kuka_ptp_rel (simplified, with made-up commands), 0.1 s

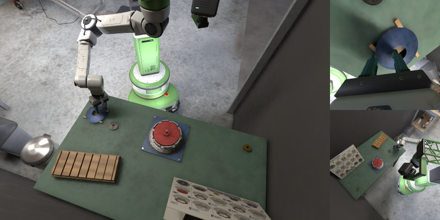R joints 124 79 -110 108 -117 67 -37, 491 -396 24, 10 -18 -98, 47 -86 21, 44. Torso joints 455. Base. Camera 1136 -158 970, -49 13 -86, 24 97 1

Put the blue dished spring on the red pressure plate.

PTP_REL {A1 0.09, A2 0.42, A3 0.64, A4 0.77, A5 0.45, A6 0.70, A7 0.27}
GRIP(34.0)
